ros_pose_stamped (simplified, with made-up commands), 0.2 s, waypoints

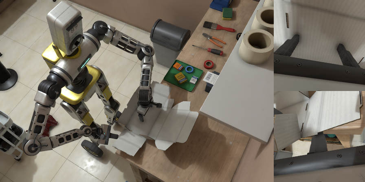R 388 -173 8, 71 43 -56, 33 -90 -28, 0. L 446 37 15, 0 0 -100, 3 -100 0, 100. Base. Camera 901 -566 1560, -33 39 -86, 85 52 -9
right_pose: {position: {x: 0.3876, y: -0.1733, z: 0.0077}, orientation: {x: -0.880, y: -0.089, z: -0.421, w: 0.202}}
right_gripper: {position: 0.0000}
left_pose: {position: {x: 0.4456, y: 0.0369, z: 0.0149}, orientation: {x: -1.000, y: -0.014, z: -0.002, w: 0.000}}
left_gripper: {position: 0.0996}
base: {forward: 0.0000, left: 0.0000, turn_left: 0.000}

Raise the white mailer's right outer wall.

right_pose: {position: {x: 0.4014, y: -0.1528, z: 0.0528}, orientation: {x: -0.895, y: -0.092, z: -0.378, w: 0.220}}
right_gripper: {position: 0.0005}
left_pose: {position: {x: 0.4430, y: 0.0387, z: 0.0069}, orientation: {x: -1.000, y: -0.009, z: -0.003, w: 0.009}}
left_gripper: {position: 0.0999}
base: {forward: 0.0000, left: -0.0001, turn_left: 0.000}
